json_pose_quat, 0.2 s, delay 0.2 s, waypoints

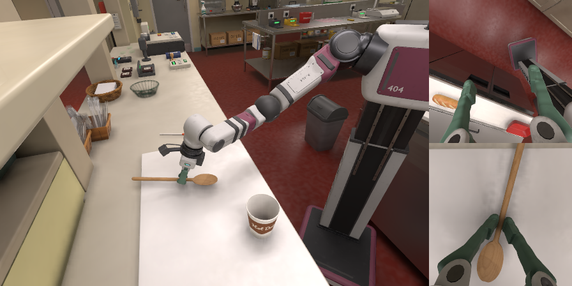R 510 -567 925, 16 -31 -94, -89 -45 0, 9. L 271 286 1179, 0 0 -100, 0 -100 0, 100. Camera 905 -171 1453, -68 -45 -58, -51 86 -6
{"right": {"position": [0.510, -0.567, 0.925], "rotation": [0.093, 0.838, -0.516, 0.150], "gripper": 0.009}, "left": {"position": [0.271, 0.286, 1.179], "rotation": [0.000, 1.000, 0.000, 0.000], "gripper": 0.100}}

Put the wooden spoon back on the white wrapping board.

{"right": {"position": [0.509, -0.568, 0.908], "rotation": [0.090, 0.840, -0.514, 0.150], "gripper": 0.000}, "left": {"position": [0.271, 0.287, 1.179]}}
